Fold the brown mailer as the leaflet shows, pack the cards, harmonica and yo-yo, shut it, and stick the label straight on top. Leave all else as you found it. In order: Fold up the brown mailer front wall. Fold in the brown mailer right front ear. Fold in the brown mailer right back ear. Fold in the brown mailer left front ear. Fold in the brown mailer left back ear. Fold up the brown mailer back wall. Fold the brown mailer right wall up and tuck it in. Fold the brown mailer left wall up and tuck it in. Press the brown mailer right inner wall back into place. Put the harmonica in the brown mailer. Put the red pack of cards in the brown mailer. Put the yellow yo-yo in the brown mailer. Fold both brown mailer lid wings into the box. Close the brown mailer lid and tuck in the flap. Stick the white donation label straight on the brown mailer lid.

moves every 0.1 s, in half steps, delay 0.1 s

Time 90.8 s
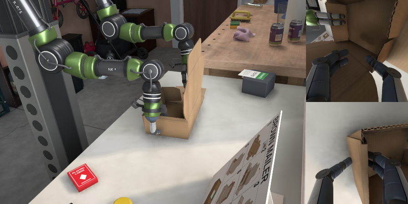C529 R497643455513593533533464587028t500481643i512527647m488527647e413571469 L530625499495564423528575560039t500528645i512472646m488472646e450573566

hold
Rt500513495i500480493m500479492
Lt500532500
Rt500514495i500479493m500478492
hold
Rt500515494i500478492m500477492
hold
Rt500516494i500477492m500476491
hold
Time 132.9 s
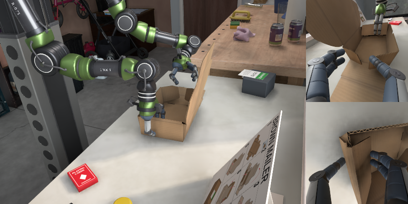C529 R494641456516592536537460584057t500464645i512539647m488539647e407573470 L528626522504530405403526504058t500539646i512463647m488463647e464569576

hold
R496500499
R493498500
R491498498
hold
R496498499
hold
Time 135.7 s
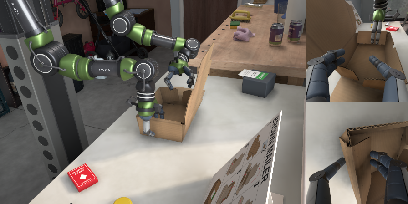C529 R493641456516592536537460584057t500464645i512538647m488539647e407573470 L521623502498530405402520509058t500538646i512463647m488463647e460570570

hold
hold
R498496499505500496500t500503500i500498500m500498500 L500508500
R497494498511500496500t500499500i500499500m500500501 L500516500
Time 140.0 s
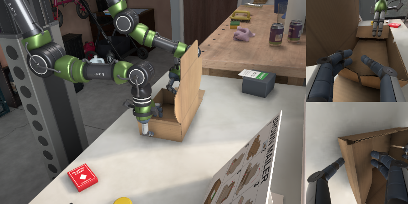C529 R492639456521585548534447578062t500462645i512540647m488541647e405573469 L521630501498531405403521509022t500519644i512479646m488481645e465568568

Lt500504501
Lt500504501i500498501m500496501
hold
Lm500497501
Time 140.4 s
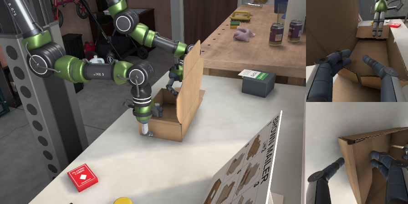C529 R492639456521585548534447578062t500462645i512540647m488541647e405573469 L521630501498531405403521509028t500523645i512477646m488479646e465568568

R500500503499500502500t500501501i500496500m500496500 Li500499500
R499504504489500504500t500505500 Lt500502500
R500506507481500508500t500506499m500496499 Lm500497501
R500510507476500509500t500507499i500496499m500496499
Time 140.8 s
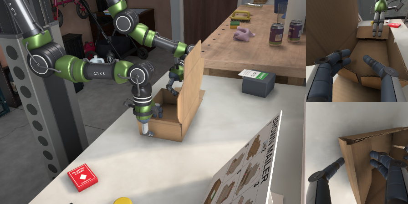C529 R492639456520587546535450579059t500462645i512538647m488539647e405573469 L521630501498531405403521509029t500523645i512476646m488478646e465568568

R500510507474500511500t500507499i500496499m500496499
R499510504473500512500i500496500
R499510504473500512500t500506500i500496500m500496500
R500512503473500512500t500507500i500496500m500496500
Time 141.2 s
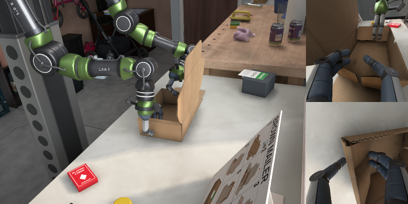C529 R492641456513595530538467587049t500468645i512534646m488535646e407573471 L521630501498531405403521509030t500524645i512476646m488477646e465568568

R499512502473500512500t500507500i500495500m500495500
R499512502473500512500t500508499i500494500m500494500
R500510500472500511500t500508498i500493499m500493499
R499508502474500511500t500509498i500492499m500492499
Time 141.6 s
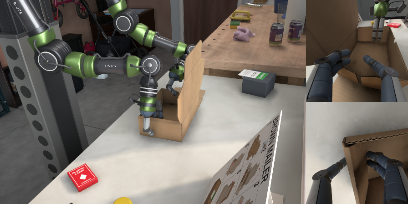C529 R492643455506599514540484590038t500474644i512528646m488529646e411572472 L521630501498531405403521509030t500524645i512476646m488477646e465568568

R498508499478500509500t500510498i500493499m500493499
R497508498485500506500t500510498i500494499m500494499
R497508498491500506500t500511498i500494499m500494499
R497508498495500504500t500511498i500494499m500494499
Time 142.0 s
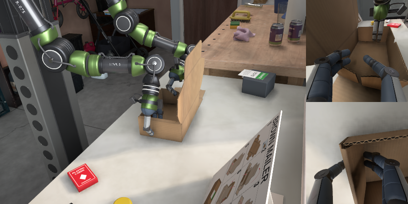C529 R491644454502600504540496592025t500479643i512521645m488522645e413571473 L521630501498531405403521509030t500524645i512476646m488477646e465568568

R497508498496500502500t500511497i500493499m500493499
R497508498t500511497i500493499m500493499
R497508498t500511497i500493499m500493499
R498506499504500498500t500512497i500494499m500493499
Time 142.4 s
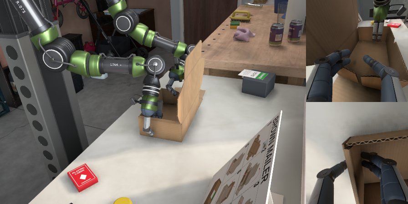C529 R491645453501600502540498592013t500485642i512515644m488516644e413571473 L521630501498531405403521509030t500524645i512476646m488477646e465568568

R498504499511500496500t500512496i500494498m500493498
R497502500518500493500t500512496i500493498m500493498
R497500500522500491500t500513496i500492498m500492498
R499500502523500490500m500492497
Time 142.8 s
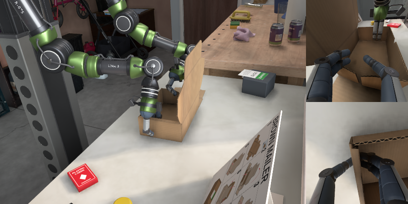C529 R490645452504599510540489591006t500489642i512512644m488512644e411572472 L521630501498531405403521509030t500524645i512476646m488477646e465568568

R499498502523500490500t500513495i500492497m500491497
R499498502523500490500t500515494i500490496m500490496
R500498500523500490500i500489496m500489496
R500498500520500490500t500515494i500488495m500488495
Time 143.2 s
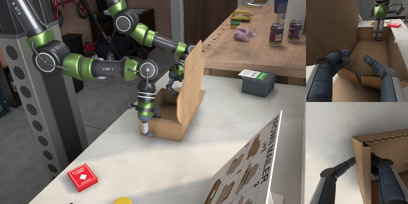C529 R490645452509597522539476589004t500491642i512512645m488512645e408573471 L521630501498531405403521509030t500524645i512476646m488477646e465568568

R502498501517500490500t500515493i500487494m500487494
Rt500515493i500486493m500485493
R503498502t500516493i500485493
Rt500516492m500484492
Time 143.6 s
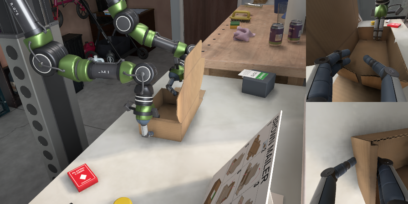C529 R490644452513595529538468587003t500492642i512512645m488512645e406573470 L521630501498531405403521509030t500524645i512476646m488477646e465568568

hold
Rt500517492i500484492m500483492
hold
L496506499t500503500i500499500m500497500
L496502499t500506500i500495500m500494500
L494494501t500510500i500492500m500490500
L496486502t500510500i500492500m500489501
Rt500515493m500482491 L497474500t500508500m500490501
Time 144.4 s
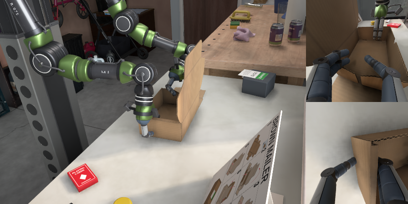C529 R490644452513595529538468587003t500492642i512512645m488513645e406573470 L521630501498531405403521509043t500531645i512470647m488472646e464568569

L497464500t500501500i500501500m500499500
L494466491499506492500t500497500m500503500
L491474476498512476500t500487497i500510498m500511498
L491482463497518465500t500495500i500503500m500505500
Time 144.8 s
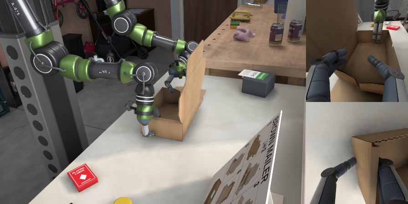C529 R491644453513595529538468587003t500492642i512512645m488513645e406573470 L520625501497531405403523510047t500533645i512469646m488468647e461570569

L490488457497520458500t500492499i500507499m500506499
L491488456497520458500t500486497i500512498m500512498
L489488454498520456500t500503501i500498501m500498501
L489488454498520456500t500507502
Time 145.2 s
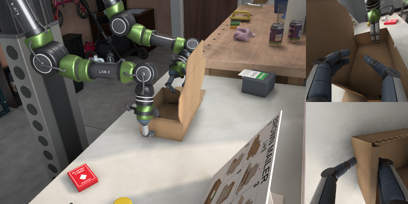C529 R491644452513595530538468587003t500492642i512512645m488513645e406573470 L519623493494530405413545520023t500519643i512480645m488479645e459570566

L488488456498520456500
Rt500514494i500483491m500481490 L488488456497522458500m500497500
L489488454497522458500
L489488454498522456500
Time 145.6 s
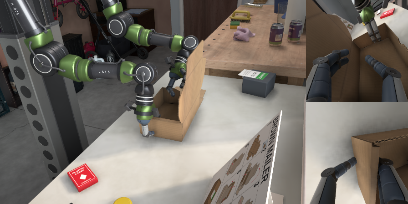C529 R490644452513595529538468587003t500492642i512512645m488513645e406573470 L517621485489531405431566529039t500529645i512472647m488472647e458570564

L489488454498520456500
L488488456498520456500
L488488456497520458500
L491488456497520458500
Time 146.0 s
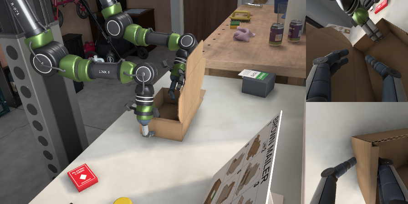C529 R491644452513595529538468587003t500492642i512512645m488513645e406573470 L516619477486533407454581536040t500529645i512472647m488472646e456571562

L491488456497520458500
L489488454498520456500
L489486454498520456500
L488486456498520456500
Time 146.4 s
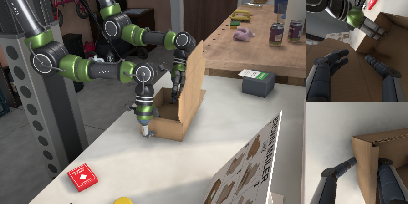C529 R491644452513595529538468587003t500492642i512512645m488513645e406573470 L514617470483536408481590538040t500529645i512472647m488472646e454571559

Rt500513495i500482491m500481489 L488486456497520458500
L491490466497516465500
hold
L498496493499504492500
